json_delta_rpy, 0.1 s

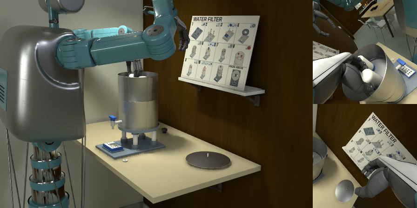R 490 -240 497, -1 0 -100, 99 17 -1, 47, tips 15 16 125, 24 77 125, 6 78 125. L 457 64 344, 0 1 -100, -1 100 1, 47, tips 15 -16 125, 24 -77 125, 6 -77 125. Base. Camera -395 -1467 618, 53 82 -23, 84 -54 1

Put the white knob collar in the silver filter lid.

{"right": {"grip": 0.49}, "left": {"position": {"x": -0.3, "y": -0.3, "z": -0.6}, "rotation": {"roll": -0.1, "pitch": 0.1, "yaw": 10.1}}}
